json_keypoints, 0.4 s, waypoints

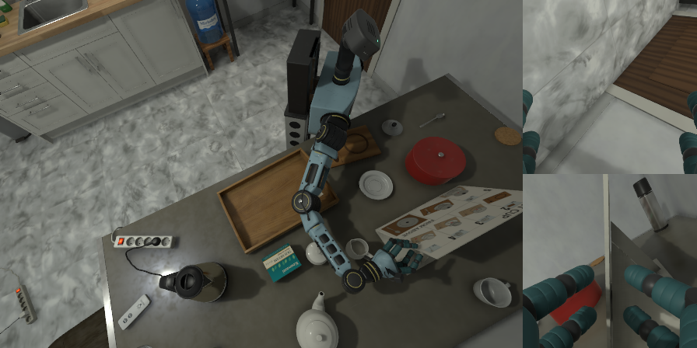R 404 -566 937, 72 70 0, 60 -62 -50, 22, tips 19 -19 130, 19 19 130, -19 19 130, -19 -19 130. L 80 567 466, -8 77 -63, -24 60 76, 112, tips 19 66 131, 19 -66 131, -19 -66 131, -19 66 131. Base. Camera 70 -780 1781, -24 36 -90, 94 32 -13
{"right": {"points": [318.2, -649.8, 936.7, 391.9, -553.4, 947.7, 417.0, -579.2, 926.8], "thumb": [18.6, -19.1, 130.0], "index": [18.6, 18.7, 130.0], "middle": [-18.6, 18.7, 130.0], "ring": [-18.6, -18.7, 130.0]}, "left": {"points": [90.2, 473.8, 541.8, 64.1, 605.8, 516.6, 96.2, 527.2, 415.9], "thumb": [18.6, 66.1, 131.1], "index": [18.6, -66.1, 131.0], "middle": [-18.6, -66.1, 131.0], "ring": [-18.6, 66.1, 131.0]}, "base": [0.0, 0.0, 0.000]}

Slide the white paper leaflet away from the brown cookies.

{"right": {"points": [333.9, -634.4, 936.8, 406.2, -536.7, 949.0, 434.0, -565.1, 926.0], "thumb": [18.6, -20.8, 130.8], "index": [18.6, 21.5, 130.9], "middle": [-18.6, 21.5, 130.9], "ring": [-18.6, -21.5, 130.9]}, "left": {"points": [90.2, 473.8, 541.7, 64.2, 605.8, 516.5, 96.2, 527.3, 415.8]}, "base": [-0.1, 0.1, 0.000]}
